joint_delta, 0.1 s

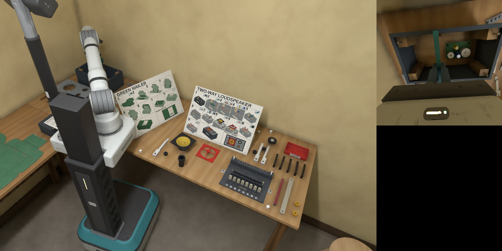R joints -38 63 53 0 62 48, 639 443 964, 2 1 -100, -18 -98 -2, 8. Torso joints 599. Base. Camera -832 -686 2012, 71 19 -68, 31 -95 5

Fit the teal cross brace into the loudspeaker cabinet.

R501465592508390492493 B500500500
